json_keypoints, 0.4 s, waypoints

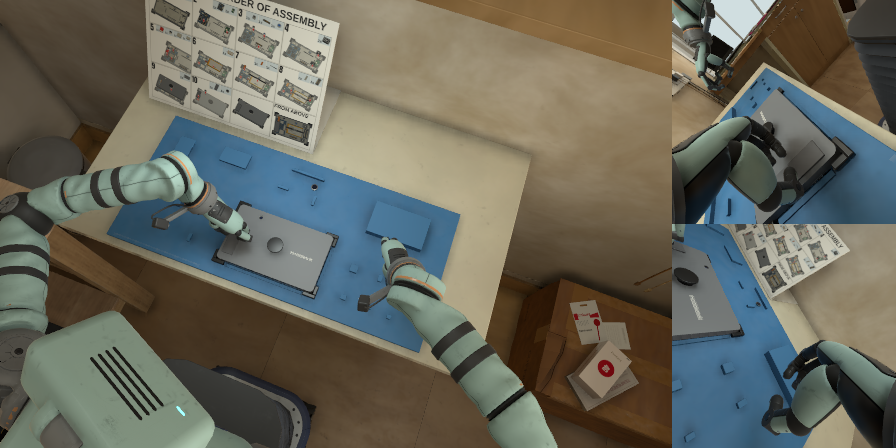R 492 -228 96, 0 0 -100, 91 42 0, 14, tips 14 21 90, 14 58 92, 5 37 63. L 454 89 37, -1 0 -100, -1 100 0, 8, tips 15 -25 90, 15 -54 92, 5 -36 62. Base. Camera 197 -206 996, 35 10 -93, 36 -93 3
{"right": {"points": [492.2, -227.4, 215.7, 476.7, -234.9, 95.7, 507.7, -220.4, 95.7], "thumb": [14.0, 20.5, 90.3], "index": [14.4, 58.1, 91.8], "middle": [5.1, 36.7, 62.7]}, "left": {"points": [455.4, 88.4, 157.2, 454.4, 102.6, 37.3, 454.6, 74.8, 37.2], "thumb": [14.6, -24.9, 90.3], "index": [14.6, -54.2, 91.9], "middle": [5.5, -36.4, 61.9]}, "base": [0.0, 0.0, 0.000]}

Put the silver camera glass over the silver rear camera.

{"right": {"points": [492.3, -227.6, 215.6, 476.9, -235.1, 95.6, 507.8, -220.7, 95.6], "thumb": [14.0, 20.4, 90.3], "index": [13.6, 58.2, 91.0], "middle": [5.3, 36.7, 62.4]}, "left": {"points": [582.3, 14.0, 165.3, 580.3, 28.1, 45.3, 583.7, -0.3, 45.3], "thumb": [14.6, -24.8, 90.4], "index": [14.6, -54.7, 91.9], "middle": [4.7, -36.8, 62.5]}, "base": [0.2, 0.0, 0.000]}
